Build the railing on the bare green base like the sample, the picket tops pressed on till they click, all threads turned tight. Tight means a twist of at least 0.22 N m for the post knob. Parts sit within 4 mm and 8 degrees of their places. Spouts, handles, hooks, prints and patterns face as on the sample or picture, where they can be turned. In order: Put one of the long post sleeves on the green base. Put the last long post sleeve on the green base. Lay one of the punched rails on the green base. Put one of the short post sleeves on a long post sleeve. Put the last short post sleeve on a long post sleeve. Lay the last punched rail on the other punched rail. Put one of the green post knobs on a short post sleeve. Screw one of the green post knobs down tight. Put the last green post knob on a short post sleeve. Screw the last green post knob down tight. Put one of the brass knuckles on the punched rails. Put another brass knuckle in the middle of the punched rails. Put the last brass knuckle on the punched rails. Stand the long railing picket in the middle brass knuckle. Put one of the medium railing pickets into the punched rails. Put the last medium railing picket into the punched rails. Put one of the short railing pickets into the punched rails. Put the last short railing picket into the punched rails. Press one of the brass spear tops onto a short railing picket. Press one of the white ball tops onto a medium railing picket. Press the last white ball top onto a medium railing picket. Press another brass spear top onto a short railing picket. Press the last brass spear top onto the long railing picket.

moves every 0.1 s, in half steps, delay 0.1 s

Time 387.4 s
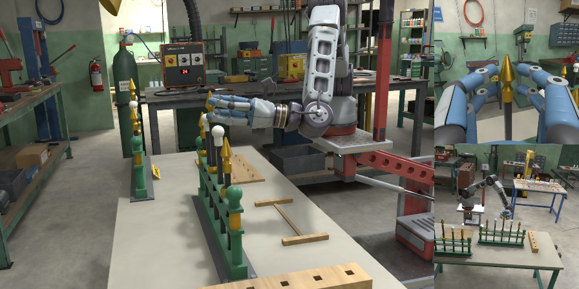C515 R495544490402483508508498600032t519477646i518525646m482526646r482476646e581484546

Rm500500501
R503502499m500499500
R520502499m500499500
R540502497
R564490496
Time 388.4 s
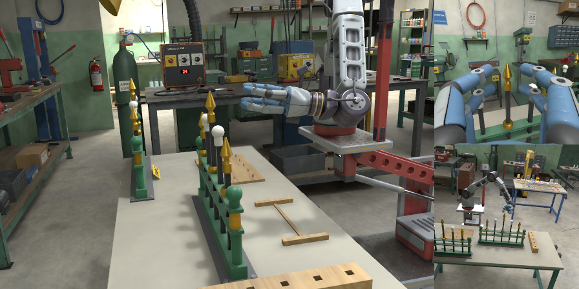C515 R518536488402483507508498600039t519473646i518528646m482528646r482472646e594477547

R520488499
R507496499
hold
hold
hold
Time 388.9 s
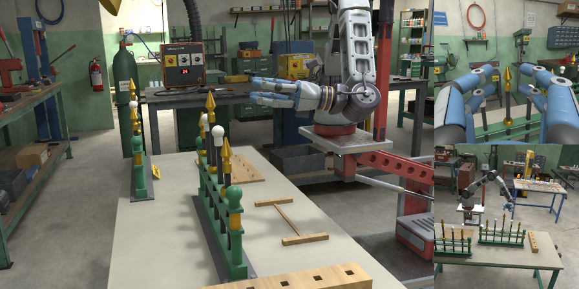C515 R522534488402483508508498600039t519473646i518528646m482528646r482472646e597475548

hold
hold
hold
hold
hold
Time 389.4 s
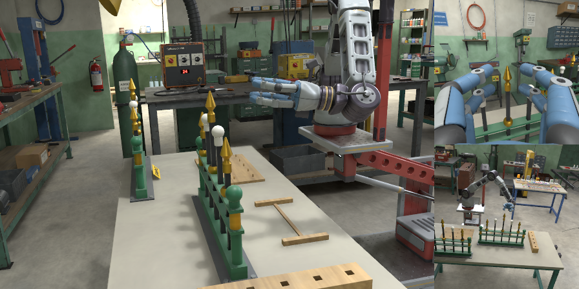C515 R521534488402483508508498600039t519473646i518528646m482528646r482472646e597475548

done
